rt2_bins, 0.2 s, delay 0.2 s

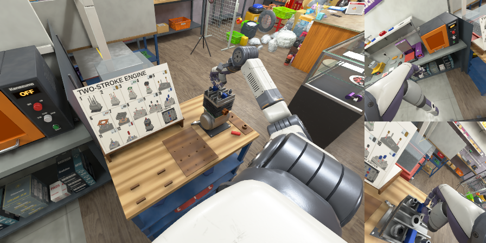R 480 -651 249, 0 0 -100, 98 -21 0, 0, tips 18 37 107, 19 57 107, 6 44 74, -9 40 66, -21 39 60. L 395 467 514, 0 -17 -98, -100 -1 0, 96, tips 15 12 123, 21 -106 124, 4 -106 125, -13 -107 122, -28 -104 102. Base. Head -44 47. Camera 107 -56 725, 49 -48 -73, -70 -72 0

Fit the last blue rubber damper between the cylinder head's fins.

0 128 128 122 128 128 128 254 128 128 128 128 128 128 128 128 128 128 128 128 128 128 128 128 128 128 128 128 128 0 128 128 128 128 128 128 128 128 128 128 128 128 128 128 128 128 128 128 128 128
